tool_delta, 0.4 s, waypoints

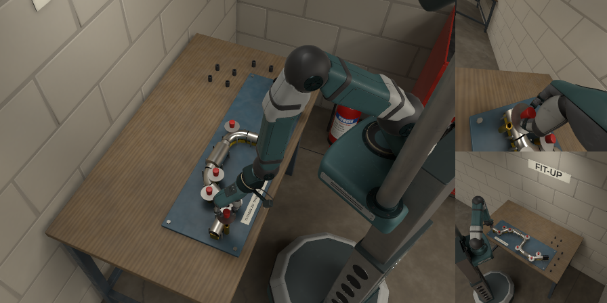R -2 1161 631, -1 100 0, -99 -1 -17, 7, tips 15 32 124, 15 63 125, 7 45 63. Base. Camera 2162, 0 80 60, 100 0 0

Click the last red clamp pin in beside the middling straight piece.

R497501526501500500493t501514495i502486495m500499500 B500500500
